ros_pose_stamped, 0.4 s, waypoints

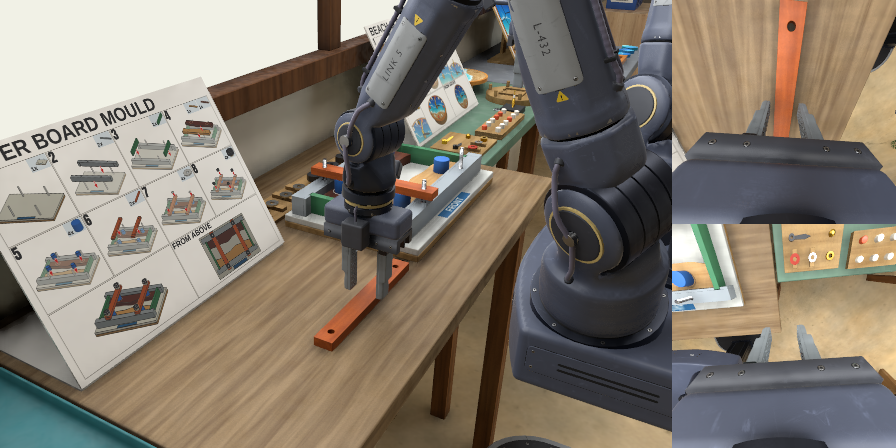R 331 -424 192, 0 0 -100, 0 -100 0, 36. L 353 207 34, 0 0 -100, -100 1 0, 39. Base. Camera 5 892 515, 45 -77 -45, -86 -50 0
right_pose: {position: {x: 0.3312, y: -0.4241, z: 0.1925}, orientation: {x: -1.000, y: -0.002, z: 0.001, w: 0.001}}
right_gripper: {position: 0.0363}
left_pose: {position: {x: 0.3532, y: 0.2075, z: 0.0343}, orientation: {x: 0.705, y: -0.709, z: -0.001, w: 0.000}}
left_gripper: {position: 0.0391}
base: {forward: 0.0000, left: 0.0000, turn_left: 0.000}

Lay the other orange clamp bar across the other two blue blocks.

right_pose: {position: {x: 0.3309, y: -0.4241, z: 0.1926}, orientation: {x: -1.000, y: -0.002, z: 0.001, w: 0.001}}
left_pose: {position: {x: 0.3529, y: 0.2070, z: 0.0135}, orientation: {x: 0.705, y: -0.710, z: -0.002, w: 0.001}}
left_gripper: {position: 0.0001}
base: {forward: 0.0001, left: 0.0000, turn_left: 0.000}
